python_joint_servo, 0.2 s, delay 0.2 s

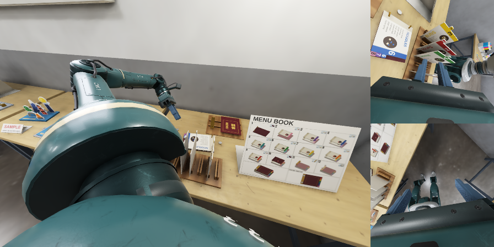R joints 139 43 -108 106 -52 97 -121, 375 -182 457, 0 0 -100, 0 -100 0, 110. L joints 53 101 -77 78 -29 87 -66, 296 514 228, 14 -76 -64, -55 -59 59, 26. Torso joints 485. Base. Head 59 40. Camera 73 73 602, 40 65 -64, 86 -52 0
right.servo_j([2.432, 0.758, -1.893, 1.855, -0.910, 1.694, -2.106])
right.gripper.move(0.110)
left.servo_j([0.924, 1.762, -1.349, 1.357, -0.512, 1.517, -1.150])
left.gripper.move(0.026)
torso.move(0.485)
base.move(0.000, 0.000, 0.000)
head.move(1.026, 0.700)

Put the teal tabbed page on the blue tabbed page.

left.servo_j([1.021, 1.895, -1.215, 1.680, -0.817, 1.600, -1.636])
left.gripper.move(0.023)
head.move(1.024, 0.700)
